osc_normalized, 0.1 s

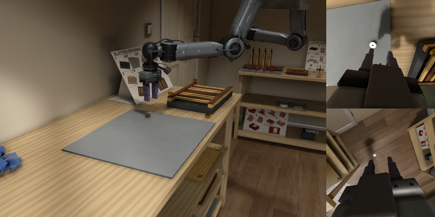R 408 -377 144, 29 -20 -94, -10 -98 18, 40. L 379 590 95, 0 -1 -100, -11 -99 1, 40. Base. Camera -403 1560 469, 56 -76 -32, -80 -59 0

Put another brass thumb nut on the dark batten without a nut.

[0.000, 0.000, 0.000, 0.000, 0.000, 0.000, 0.15, -0.005, 0.050, -0.059, 0.000, 0.005, 0.016, 0.16, 0.000, 0.000, 0.000]
